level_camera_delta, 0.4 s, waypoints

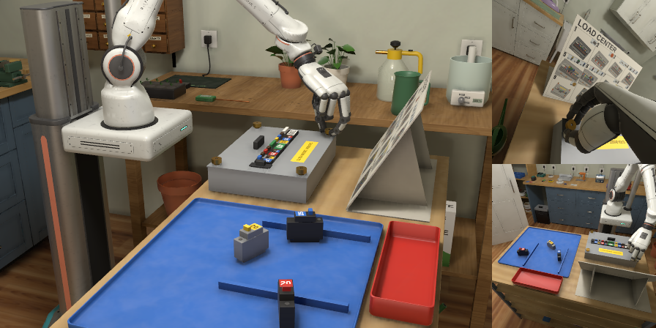R 237 505 1589, -1 100 0, 72 1 -69, 20, tips 23 45 176, 34 86 177, 9 86 177, -14 60 79, -31 60 72. Base. Camera 599, -1 36 93, 100 2 0

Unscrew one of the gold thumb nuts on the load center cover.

R502500499499584500505t499498500i500502500m500502500r500500500l501500500 B500500500
